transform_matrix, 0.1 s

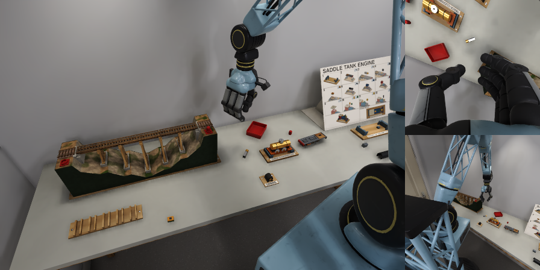R 610 -130 226, 0 1 -100, -11 99 1, 30, tips 0 -28 175, 30 26 178, 0 25 178, -30 25 178. Camera 81 401 731, 64 -42 -65, -57 -82 -4
matrix: -0.994 -0.113 0.004 0.610 -0.113 0.994 0.006 -0.130 -0.005 0.006 -1.000 0.226; gripper: 0.030; thumb: 0.000 -0.028 0.175; index: 0.030 0.026 0.178; middle: 0.000 0.025 0.178; ring: -0.030 0.025 0.178

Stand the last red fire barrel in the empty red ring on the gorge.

matrix: -0.997 -0.078 0.001 0.596 -0.078 0.997 -0.002 -0.186 -0.001 -0.002 -1.000 0.212; gripper: 0.031; thumb: 0.000 -0.028 0.176; index: 0.030 0.025 0.178; middle: 0.000 0.025 0.179; ring: -0.030 0.026 0.178
